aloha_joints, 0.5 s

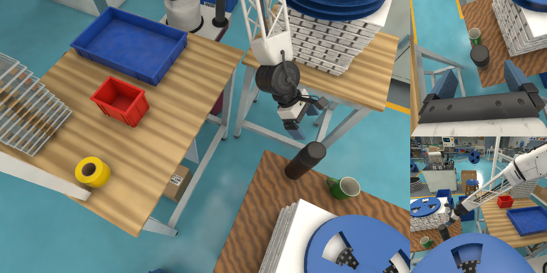R joints -52 11 31 96 -91 -22 -112, 522 748 920, 9 72 -69, 99 -13 0, 94. Camera 967 639 1555, -38 -22 -90, -45 89 -3
[-0.902, 0.187, 0.536, 1.677, -1.581, -0.381, -1.951, 1.00]

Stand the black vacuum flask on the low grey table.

done
